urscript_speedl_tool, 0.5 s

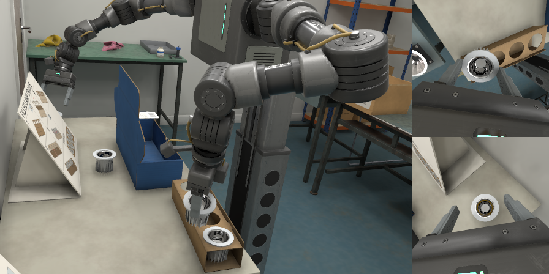R -548 518 1475, -9 81 -58, -99 0 16, 96. L 40 460 752, -2 97 25, 25 -24 94, 73. Base. Camera 633, 4 38 92, 99 -11 0

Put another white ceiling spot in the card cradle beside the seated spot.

speedl(in_tool([0.000, 0.000, 0.000, 0.00, 0.00, 0.00]), a=5) # right
rq_move(31) # right
speedl(in_tool([0.007, 0.102, 0.060, 0.28, -0.15, 0.49]), a=5) # left
rq_move(99) # left
set_base([0.000, 0.000, 0.000])
